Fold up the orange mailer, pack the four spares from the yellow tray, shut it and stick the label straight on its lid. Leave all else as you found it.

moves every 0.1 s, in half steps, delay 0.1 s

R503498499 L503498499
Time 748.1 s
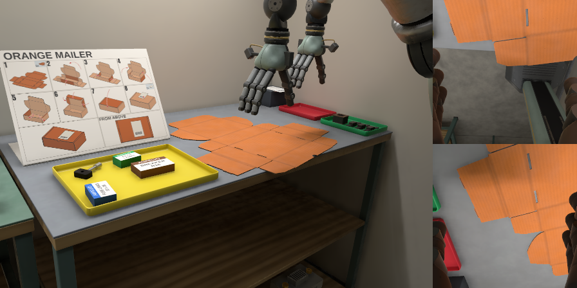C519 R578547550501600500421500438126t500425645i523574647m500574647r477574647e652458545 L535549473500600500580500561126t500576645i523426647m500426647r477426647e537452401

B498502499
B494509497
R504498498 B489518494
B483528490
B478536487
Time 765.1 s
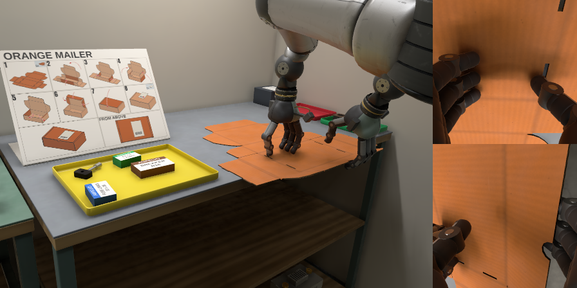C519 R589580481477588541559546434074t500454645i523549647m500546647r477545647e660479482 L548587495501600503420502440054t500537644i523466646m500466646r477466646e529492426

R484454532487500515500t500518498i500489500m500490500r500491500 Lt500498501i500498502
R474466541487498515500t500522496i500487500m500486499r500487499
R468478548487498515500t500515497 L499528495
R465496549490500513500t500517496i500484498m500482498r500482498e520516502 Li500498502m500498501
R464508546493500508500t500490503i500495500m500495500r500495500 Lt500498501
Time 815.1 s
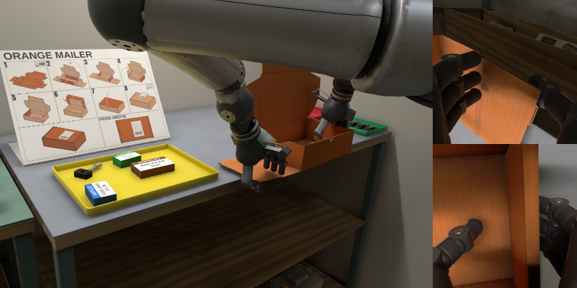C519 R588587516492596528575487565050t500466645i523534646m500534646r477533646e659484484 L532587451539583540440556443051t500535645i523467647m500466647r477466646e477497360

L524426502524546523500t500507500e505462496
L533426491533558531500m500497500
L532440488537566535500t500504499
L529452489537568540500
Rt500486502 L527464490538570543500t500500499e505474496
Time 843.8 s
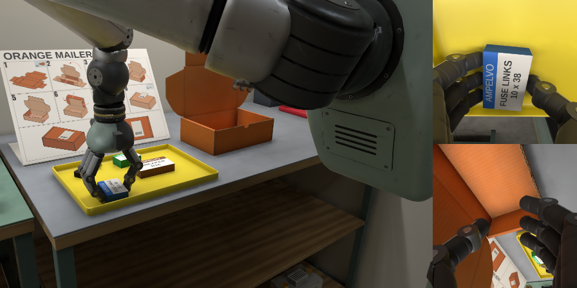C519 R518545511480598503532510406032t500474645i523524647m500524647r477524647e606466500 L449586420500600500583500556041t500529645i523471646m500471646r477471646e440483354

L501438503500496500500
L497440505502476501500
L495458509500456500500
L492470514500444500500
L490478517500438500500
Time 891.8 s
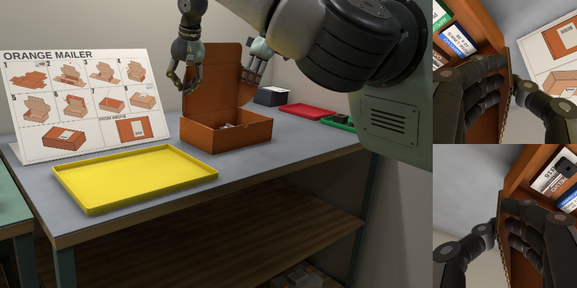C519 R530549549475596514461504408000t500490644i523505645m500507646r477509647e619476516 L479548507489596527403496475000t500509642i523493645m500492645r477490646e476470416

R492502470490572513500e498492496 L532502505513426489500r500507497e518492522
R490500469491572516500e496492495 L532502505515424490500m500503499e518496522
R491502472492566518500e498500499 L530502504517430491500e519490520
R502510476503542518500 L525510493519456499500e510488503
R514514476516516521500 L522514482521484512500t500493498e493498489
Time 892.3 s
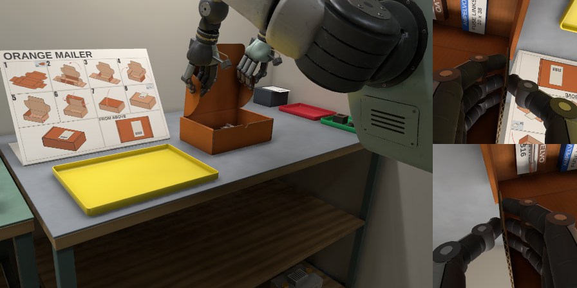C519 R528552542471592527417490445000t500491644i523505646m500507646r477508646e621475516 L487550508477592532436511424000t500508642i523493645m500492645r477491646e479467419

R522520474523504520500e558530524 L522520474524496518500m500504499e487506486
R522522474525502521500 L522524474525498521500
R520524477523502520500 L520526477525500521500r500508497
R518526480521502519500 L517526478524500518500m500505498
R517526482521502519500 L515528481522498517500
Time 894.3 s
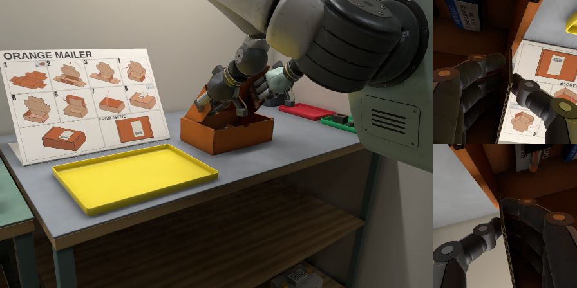C519 R535562534448566554420483442000t500492644i523505646m500507646r477508646e638487523 L494559498454567558427509432003t500511644i523491646m500491645r477489646e480468421

L533440450495504501500t500511500i500491500m500490501r500490500e526434471
L522446446491504499500t500504501i500497501m500498501r500497501e516438456
L485464443488510493500t500505501i500496501m500497501r500497501e462476409
L447482439482516487500t500505501i500495501m500495501r500496501
L430490441479520484500t500509500i500491500m500491500r500492500
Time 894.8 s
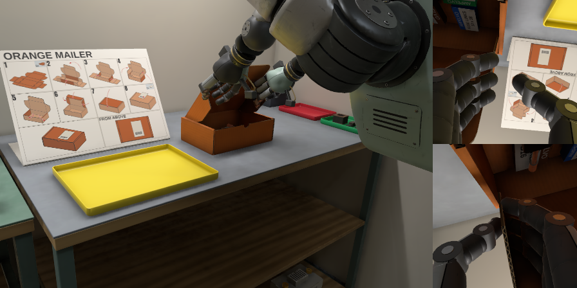C519 R535562534448566554420483443000t500492644i523505646m500506646r477508646e638487523 L492548482464576554420506440020t500519645i523482647m500482647r477481647e475459400

L437486450478524483500t500502500i500498500m500498500r500499500
L468470479473538491500t500503500i500497500m500498500r500498500
Ri500488495r500486494 L500456507469552501500t500504500i500496500m500496500r500496500e503490479
L523446527467558504500t500508500i500492500m500492500r500492500e524462523
L532442537466560506500t500501500i500499500m500498500r500499500
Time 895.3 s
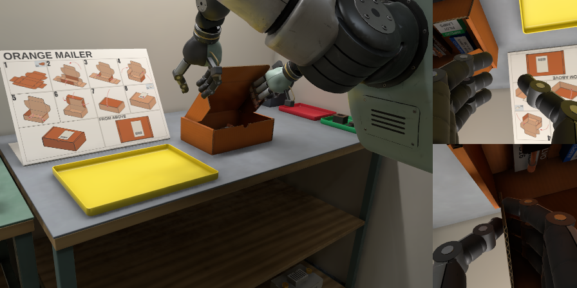C519 R535562534448566554420483443000t500492644i523505646m500506646r477507646e638487523 L489537480489590542402498478034t500527645i523474647m500475647r477474647e469462382

L532442537466558506500t500503500i500498500m500498500r500498500
L535440536467558504500t500504500i500496500m500496500r500496500
L538446538467558504500t500508500i500492500m500492500r500492500
L541454540467560504500e586450596
L552470546470556504500
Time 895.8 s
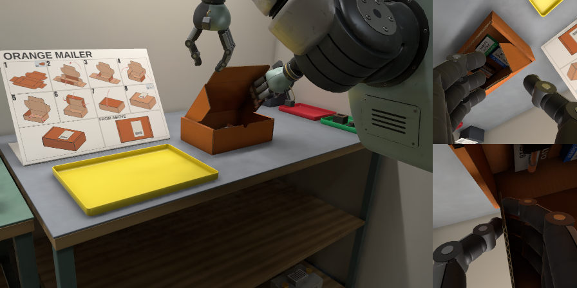C519 R535562534448566554420483443000t500492644i523505646m500506646r477507646e638487523 L498525490500598518405495530046t500532645i523469647m500469647r477469647e485448403

L560486553476554502500
L569508561479552500500
Rt500517491i500491496m500489495r500488495 L575522562483550497500
R500502500502498497500t500506498i500497499m500496499r500496499 L570528547486540496500
R502502501506494494500t500499500i500501500m500501500r500501500 L558530524489530498500
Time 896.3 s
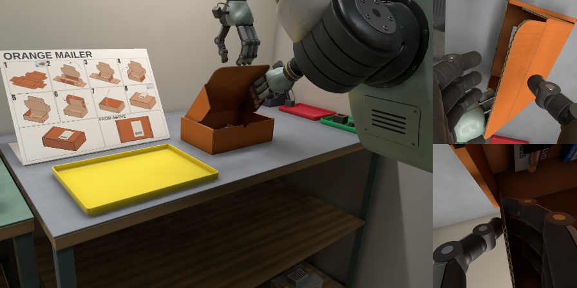C519 R535562534448566554420485441000t500491644i523506646m500507646r477508646e638487523 L518528506505600496430506572050t500534645i523467647m500467647r477467647e509448430

R504502500507492492500 L543532497496516500500
R503502499504492493500t500499500i500501500 L529532478
R499500497503494495500i500502500m500501499r500500499 L512518479
R500494496t500500499m500501500
R516472479501498498500t500496499i500505500m500505500r500504499e507476495 L500502496500500500500
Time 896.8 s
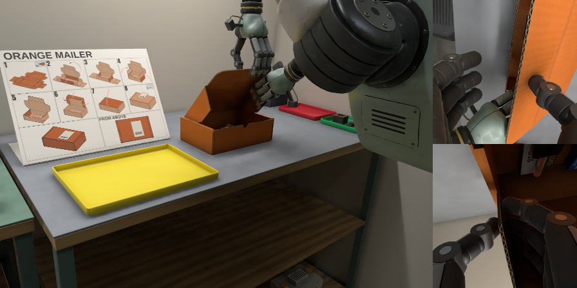C519 R536562534448567553423491437002t500489644i523507646m500509646r477511646e639487523 L523533504505600495434507575050t500535645i523467647m500467647r477467647e509449431

R534450462500496496500t500490500i500510500m500509501r500508500e518458489
R541442457499496495500t500487500i500513500m500512500r500512500e526456487
R545446466497496494500t500489501i500512500m500510500
R556464502485498494500m500507500r500506500
R569482540473498494500t500499500i500503500m500502500r500501500
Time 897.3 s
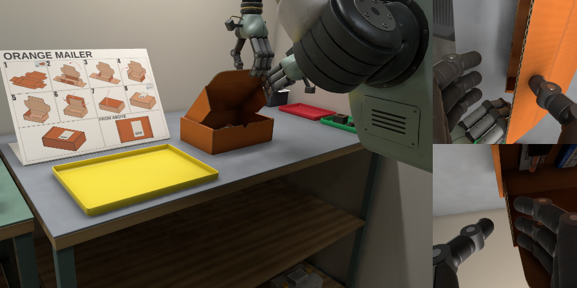C519 R548550528450572548425491435026t500477644i523521646m500521646r477522646e651478520 L523533503504600495434507575051t500535645i523467647m500467647r477467647e509450431

R578492566468500495500t500497500i500504500m500504500r500502500
R575496566470500496500t500497500r500503500e592526484
R546498540480500498500
Lt500499501
hold
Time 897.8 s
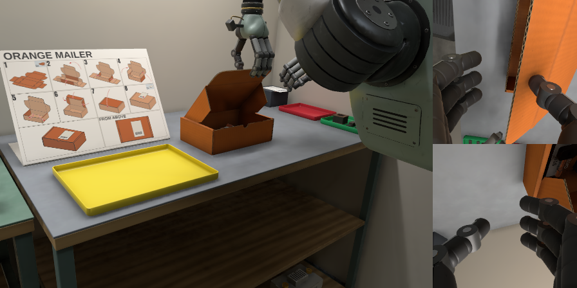C519 R562549541452581532425480437033t500474645i523525646m500524646r477525646e671483517 L523533504504600495434507575051t500535645i523467647m500467647r477467647e509449431

hold
Lt500498500
hold
hold
R499500497
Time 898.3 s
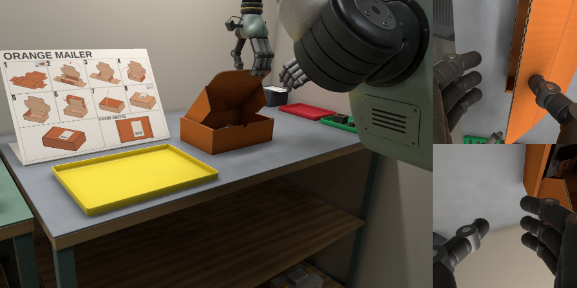C519 R562549541452581533425480437033t500474645i523525646m500525646r477525646e670483517 L523533504504600495434507575050t500535645i523467647m500467647r477467647e509449432

R497500498
hold
R499498497 Lt500498499
hold
R482500515492508502500t500503500i500497500m500497500r500497500
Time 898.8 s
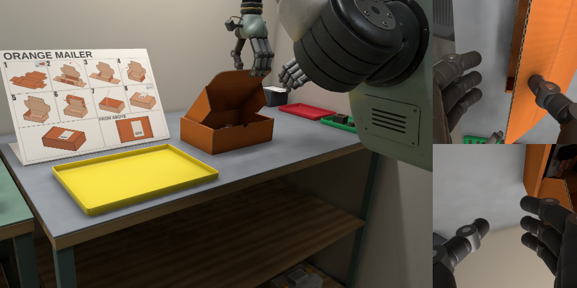C519 R562549541452582532424480438033t500474645i523525646m500525646r477525646e670483518 L523533504504600495434507575050t500534645i523467647m500467647r477467647e509449432

R449504549477520508500i500499500m500499500r500499500
R424506572466530511500t500509498i500495499m500495499r500496499
R416508581463534511500t500501500i500498500m500498500r500499500e402508522 L497500498
R416508574463534511500t500503500i500496500m500496500r500496500e400512516 Lt500500499
R416508565465532512500t500503501i500496501m500497501r500497501e395514511 Lt500501500
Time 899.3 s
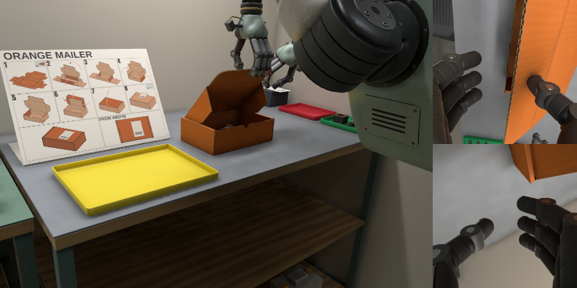C519 R540552560452586519414458472024t500478644i523521646m500520646r477522646e649485522 L523533504504600495434507575049t500533644i523467647m500467647r477467647e509449431

R415508543464536514500t500503501m500496501r500496501
R408512516463542516500t500504500i500495500m500496500r500496500
R400516489464546514500t500504500i500494500m500495500r500495500 L508512486502502501500
R396520472462548513500t500504500m500495500r500495500 L522532469503502502500t500500501
R395520462460548514500t500504500i500496500m500495500r500495500 L528550459503502502500e468512491
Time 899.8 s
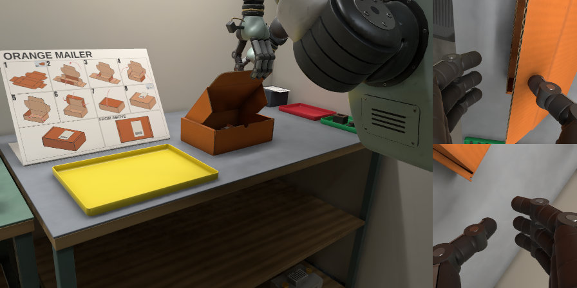C519 R516556562448585509417447520014t500483645i523514647m500515647r477516647e621492521 L525537501503600496434505575050t500535645i523467647m500467647r477467647e506450430

R396520461461548515500t500502499i500498499m500498499r500499499 L528556459503502502500
R398520460462546513500t500509497i500494498m500495498r500495498 L528560463
R397522462461546515500t500501500i500498500m500498500r500499500 L525564468
R405526464464544514500t500502501i500498501m500498501r500497501 L520568473
R424536468471538511500t500499501i500501501m500501501r500501501 L517568478
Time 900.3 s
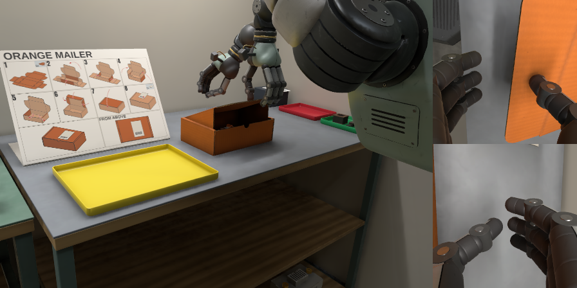C519 R488563551440580502444456570006t500488644i523510646m500511646r477512646e596503511 L532554492502600498435503576051t500536645i523467647m500467647r477467647e499456431

R452550472480528507500t500506498i500497499m500497499r500497499 L514570480
R481566480491512504500t500500501i500499500m500499500r500499500 L511572485t500498500
R505568484t500502499i500498499m500498499r500498499 L509566492t500497499e498534524
R516556484t500505498i500497499m500496499r500496499 L505552499
R516536484t500499500i500501500m500501500r500499500e527524513 L502540501
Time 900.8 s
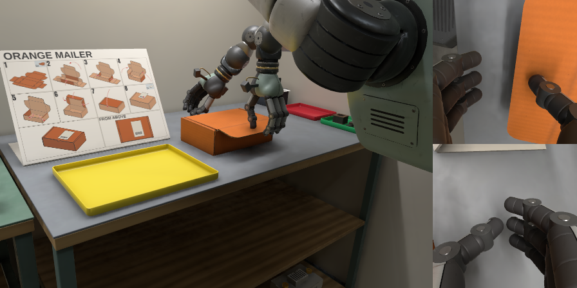C519 R482579545438579502454462580001t500490644i523508646m500509646r477510646e593514509 L534571490502600498434503575048t500532644i523467647m500467647r477467647e496465436

Rt500498501m500501501r500500501 L499538502
R504502498t500497502 L501512498t500504501
L512466486t500507502
L525438468502500501500t500508502
L538432455505500503500t500507502
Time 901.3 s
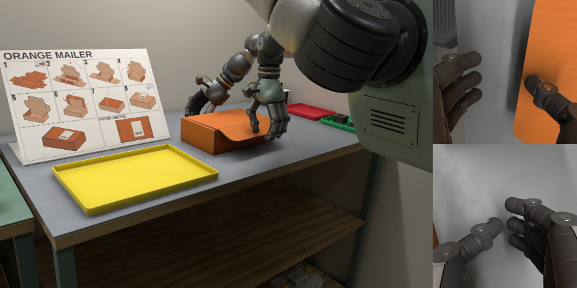C519 R483582545438579502454462580004t500488645i523510646m500510647r477510647e595515510 L538567486501600499434502575049t500534645i523467647m500467647r477467647e496463434

L532430461502500504500
L513424485t500501500e513456473
L498438503500500500500t500499500
L497470505
hold
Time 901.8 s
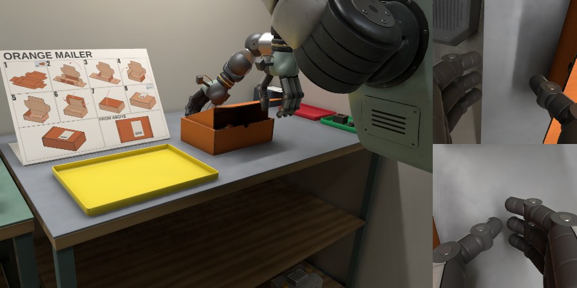C519 R483581545438579502454462580004t500488645i523510646m500510647r477510647e595515510 L541553483500600500435500576051t500536645i523467647m500467647r477467647e497454427

hold
hold
hold
hold
R504498498
hold
